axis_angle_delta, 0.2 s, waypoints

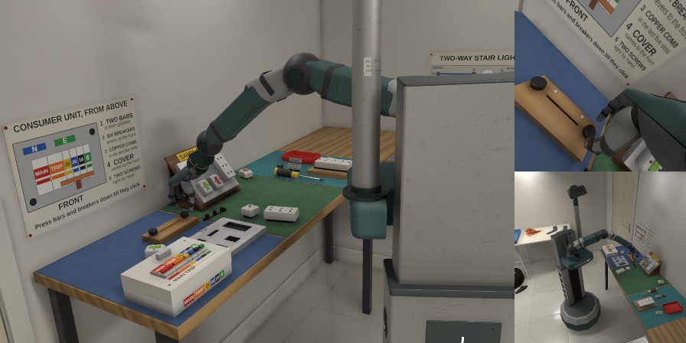R 342 684 53, 1 0 -100, 38 92 0, 22, tips 15 21 125, 16 73 125, 6 44 74. Base. Camera -953 240 586, 94 15 -31, 14 -99 -6

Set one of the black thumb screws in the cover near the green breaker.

position: 0.1 -0.1 -1.2; rotation: -0.63 -0.69 0.35 0.2; gripper: 2.2; thumb: 0.0 -0.1 0.0; index: 0.0 0.0 0.0; middle: 0.0 0.0 0.0
base: 0.0 0.0 0.0
